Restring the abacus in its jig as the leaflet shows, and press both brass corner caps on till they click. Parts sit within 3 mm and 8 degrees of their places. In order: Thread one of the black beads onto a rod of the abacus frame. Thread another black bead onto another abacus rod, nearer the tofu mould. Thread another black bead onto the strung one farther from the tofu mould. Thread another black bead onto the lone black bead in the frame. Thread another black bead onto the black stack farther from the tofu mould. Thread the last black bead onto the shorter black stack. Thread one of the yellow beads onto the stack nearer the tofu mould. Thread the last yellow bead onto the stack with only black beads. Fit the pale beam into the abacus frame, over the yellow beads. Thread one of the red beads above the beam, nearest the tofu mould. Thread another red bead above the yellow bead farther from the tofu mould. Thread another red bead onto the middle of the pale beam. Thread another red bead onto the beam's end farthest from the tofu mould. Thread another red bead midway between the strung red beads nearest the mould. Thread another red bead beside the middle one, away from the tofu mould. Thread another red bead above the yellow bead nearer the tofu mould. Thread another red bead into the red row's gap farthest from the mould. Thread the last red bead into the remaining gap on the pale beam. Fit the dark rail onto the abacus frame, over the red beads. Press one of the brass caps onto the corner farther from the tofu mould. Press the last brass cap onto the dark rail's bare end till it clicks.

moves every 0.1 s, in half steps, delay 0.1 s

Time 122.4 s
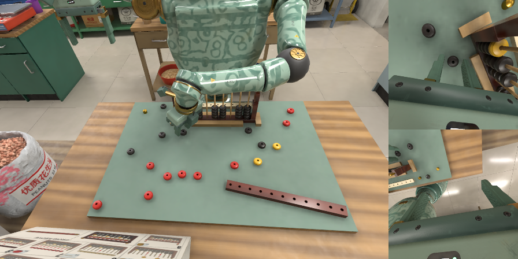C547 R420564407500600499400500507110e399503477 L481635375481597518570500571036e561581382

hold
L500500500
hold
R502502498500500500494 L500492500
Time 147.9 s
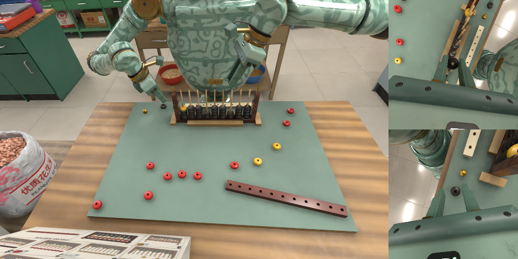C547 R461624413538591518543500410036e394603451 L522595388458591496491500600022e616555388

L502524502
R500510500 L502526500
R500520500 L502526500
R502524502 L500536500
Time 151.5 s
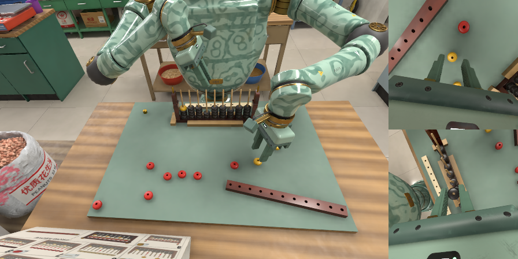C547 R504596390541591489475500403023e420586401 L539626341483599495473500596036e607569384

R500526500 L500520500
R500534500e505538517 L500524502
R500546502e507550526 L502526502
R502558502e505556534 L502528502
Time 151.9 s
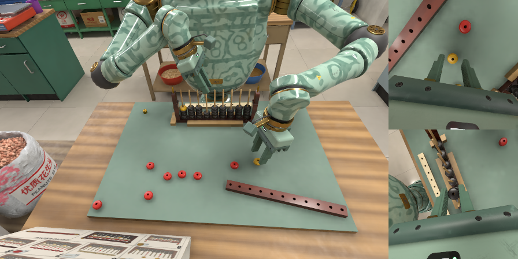C547 R504602390541591489475500403023e421591403 L539629341483599495473500596036e607570384

R500562502e504556540 L500528500
R500552502e503546533 L500524500
R500534502500500500513e503530523 L500516500500500500464
R500514502
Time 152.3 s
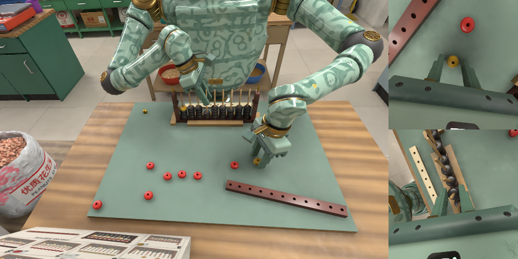C547 R504614390541590489475500403023e421602411 L539635341484599496473500596036e606574385

hold
hold
R500494500 L498494502
R500472500 L494478509
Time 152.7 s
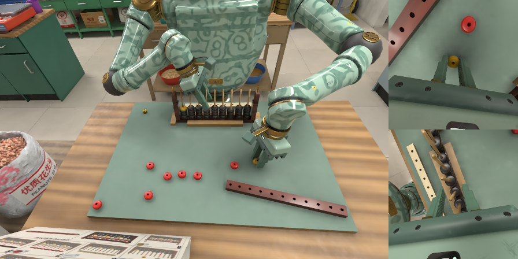C547 R504616390541590489475500403036e421604412 L539636341483599496473500596022e606574385

R500446500 L488458520
R500418500 L476440536
R493406494e494414452 L465430550
R470422469501504504500e484426470 L459428559
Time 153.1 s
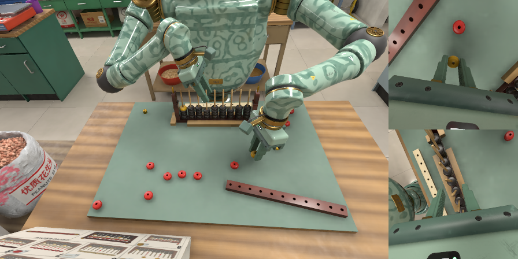C547 R504606390541591489475500403036e420594405 L536628345483598495473500596022e607570384

R442452443504506509500e471446492 L456430562
R427486428504506511500e465470509 L454430562
R425512427504508511500e470492516 L454432562
R427532428504508511500e477510520 L454434566
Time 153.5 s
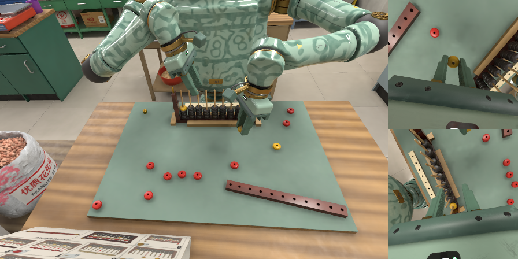C547 R494595380536593490472500404036e415582402 L526613357483598495473501596022e604560382

R429544430504508511500e486520520 L453438568
R430554434502508511500e494528519 L448444571
R431560437502508511500e501532516 L445454576
R435564438502506511500 L443468580
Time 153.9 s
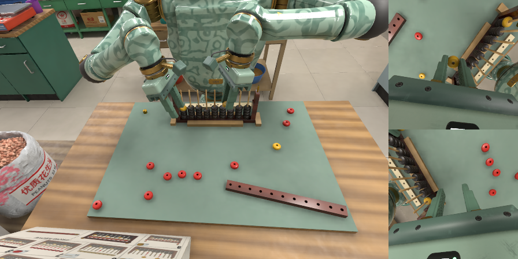C547 R478605363528596491466501406036e412587407 L514599373483598495473500596022e594547379

R435564438501506513500 L445480578
R435564438501508513500 L453492568
R439562440502508511500 L465498552
R447554448502506509500 L480502528
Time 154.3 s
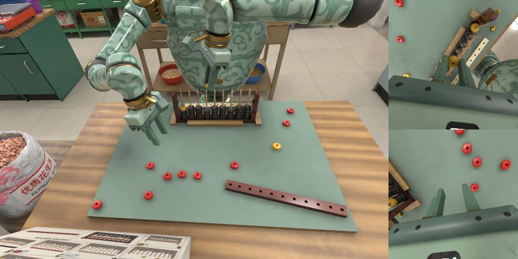C547 R466616350521597492462501408036e414591408 L504596386483598495473500596022e584542378

R459542461503504507500
R478524479e517512497
R493508492e510510500
hold
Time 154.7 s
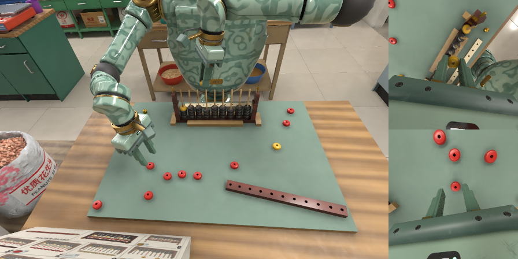C547 R457625342517598494459502409036e418594407 L501596389483598495473500596022e581541378

L500498502
L500500502
L504512503
L508524502
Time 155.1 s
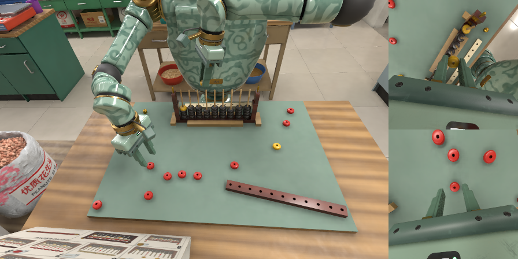C547 R457625341516598493459501409036e418594407 L501596390483598495473500596022e581541378

R502500502500500502500 L506526501
L504528503
L502540502
R500498500 L500554502
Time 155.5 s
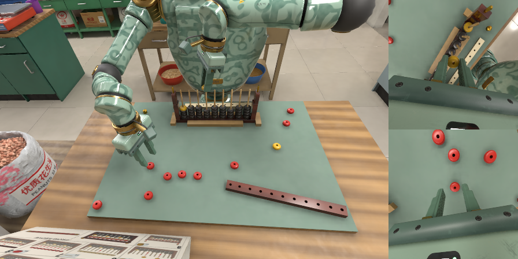C547 R457625342516599493459500409036e418594407 L502601390483598495473500596022e582545378

L500570500e497558495
L500576500e496564497
L500560502e498550500
L500536502500500500514
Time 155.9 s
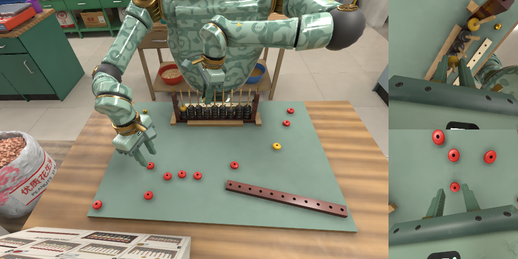C547 R457625341516599493459500409036e418594407 L502616390483599496473500596022e581556377

L500514502
hold
hold
L500494500
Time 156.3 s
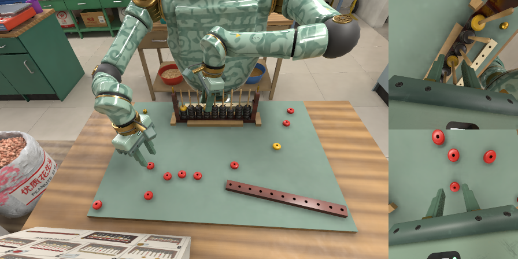C547 R457625341516599493459500409036e418594407 L502620390483599496473500596036e581560377

L500472500
L500444500
L502416502
L504400499
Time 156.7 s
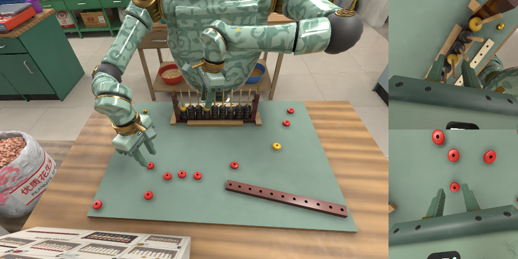C547 R457625341516599493459500409036e418594407 L502615390483598496473500596036e581555377

L526410483
L550432465
L574466450e577496514
L583496444e587520516
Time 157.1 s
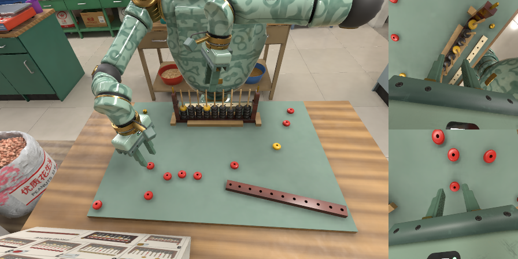C547 R457625342516599493459500409036e418594407 L507596386483598495473500596036e588542379

L586524442e590540519
L583542444
L581554445498500498500
L578560447
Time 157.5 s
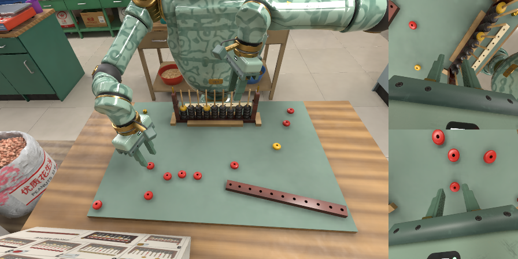C547 R457625342516599493459500409036e418594407 L525600375483598496473499596036e606549383

L576562448498500500500
L574564450
L574564450
L569562451
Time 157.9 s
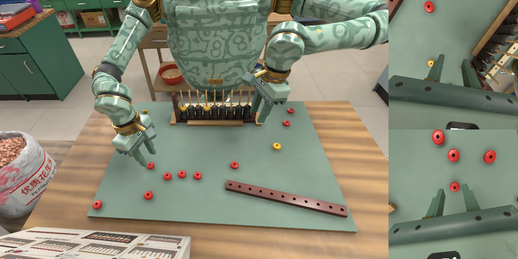C547 R457625341516599493459500409036e418594407 L542613364483598496474500596036e619560390

L560552457
L547540469
L528522483
hold
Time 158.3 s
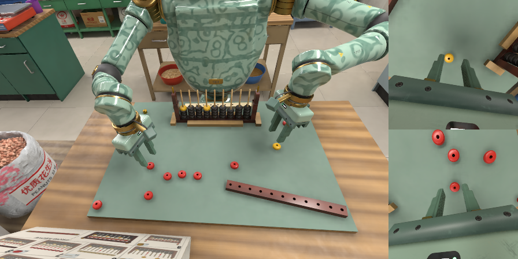C547 R457625341516599493459500409036e418594407 L556625355483599496474500596036e626567396

hold
hold
L498520500
L498540500
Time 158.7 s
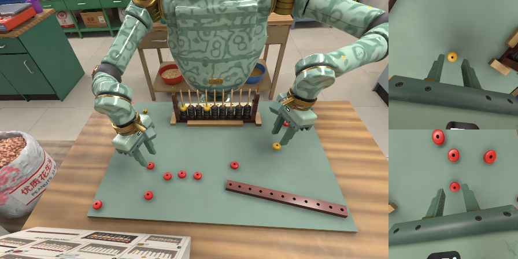C547 R457625341516599493459500409036e418594407 L556626355483599495473500596036e626568396

L500544502
L500536502
L500524500
L500514500500500500464
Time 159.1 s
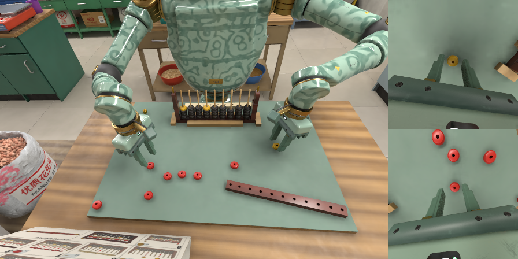C547 R457625341516599493459500409036e418594407 L556634355484599496474500596036e625572396

L500506502
hold
L500498502
L500494502
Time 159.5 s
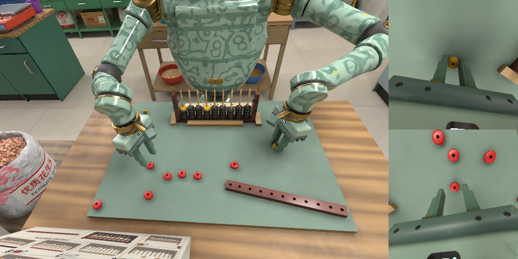C547 R457625341516599493459500409036e418594407 L556636354484599496474500596023e625573396

L494476507
L487456514
L476436528
L463424539
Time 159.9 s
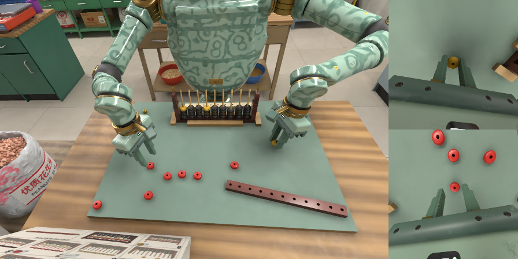C547 R457625341516599493459500409036e418594407 L555631356484599495473500596023e625570396

L456420546
L455422548
L453422549
L453424551
